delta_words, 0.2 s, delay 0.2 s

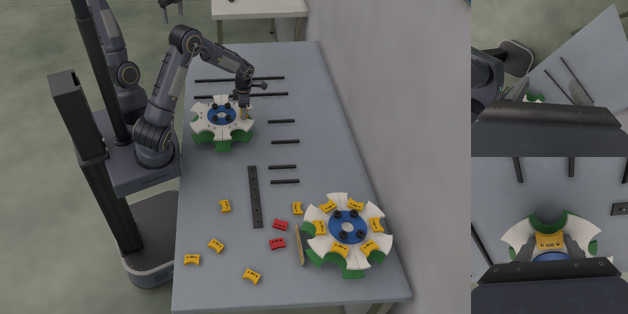R 21 1080 1253, 0 100 0, 4 0 -100, 61. L -292 814 1608, 0 100 0, 65 0 76, 81. Base. Camera 2036, -1 74 67, 100 1 0

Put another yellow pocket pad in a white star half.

R up 19 near 3 ccw 1 open 4 L right 0 tipaway 0 B500500500
